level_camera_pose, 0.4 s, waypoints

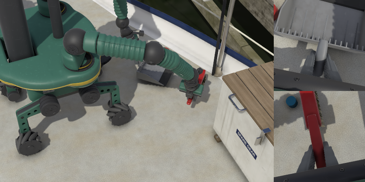R 285 1651 1509, 13 94 32, 93 0 -37, 22. L 8 1675 1816, 31 94 -12, -37 0 -93, 22. Base. Camera 1736, 0 73 69, 100 0 0
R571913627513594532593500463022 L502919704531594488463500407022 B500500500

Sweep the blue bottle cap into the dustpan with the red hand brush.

R573919630513594533593500463000 L511926701530595488463500407000
